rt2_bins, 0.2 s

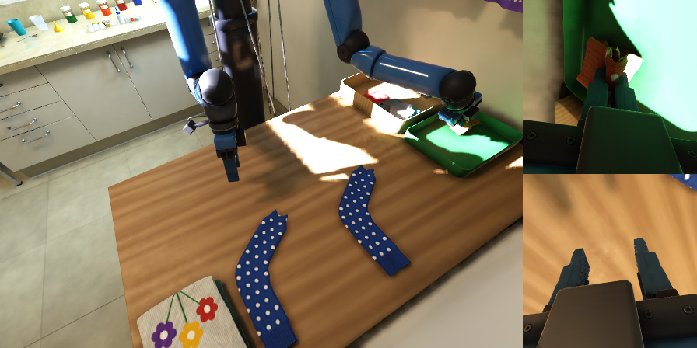R 438 -249 101, 22 -8 -97, 90 -35 24, 54. L 563 478 54, -2 66 -75, 3 -75 -66, 11. Base. Camera 876 -327 601, -60 21 -77, 43 90 -8

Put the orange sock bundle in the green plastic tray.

0 128 128 128 128 128 128 109 129 119 123 131 129 129 239 128 128 128
